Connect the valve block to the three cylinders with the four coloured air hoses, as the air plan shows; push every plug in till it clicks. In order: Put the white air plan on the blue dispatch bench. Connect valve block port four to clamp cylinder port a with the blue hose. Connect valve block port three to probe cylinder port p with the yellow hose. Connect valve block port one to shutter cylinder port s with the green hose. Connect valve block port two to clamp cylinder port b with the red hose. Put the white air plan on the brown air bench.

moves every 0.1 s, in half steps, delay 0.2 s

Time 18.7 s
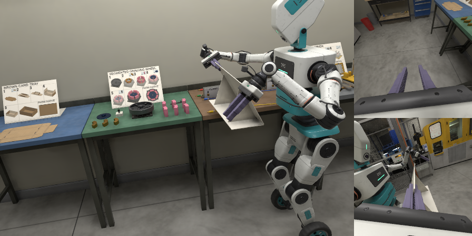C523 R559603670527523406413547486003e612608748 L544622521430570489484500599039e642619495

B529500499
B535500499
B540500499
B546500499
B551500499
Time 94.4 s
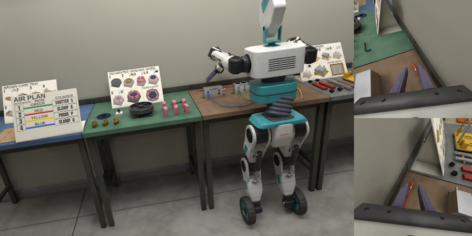C523 R709664837565570529533509406034e709595760 L547664812431570517515492598036e559594738

R500514502 L500514502502502500500
R500504500500500500503
hold
hold
R500500500500500500495
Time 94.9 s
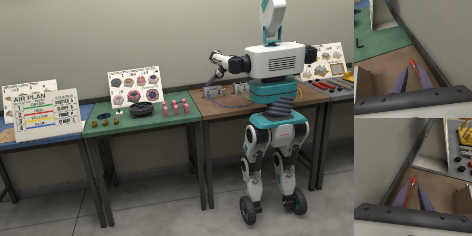C523 R709672839565570529533509406034e706601760 L546672814431570519518491598034e560599739

hold
hold
hold
hold
hold
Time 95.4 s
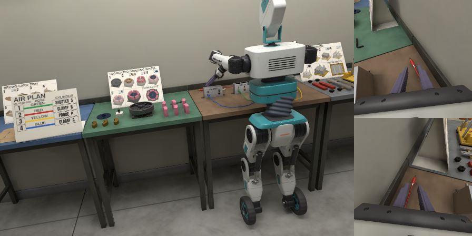C523 R709672838565570529533509406032e706601760 L546672814431570519518491598034e560599739

hold
R500500498 L500500498
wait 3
R508502502 L492504501
R518506505 L482506503
R531512510 L466512504
R541516513500498500500 L455516507
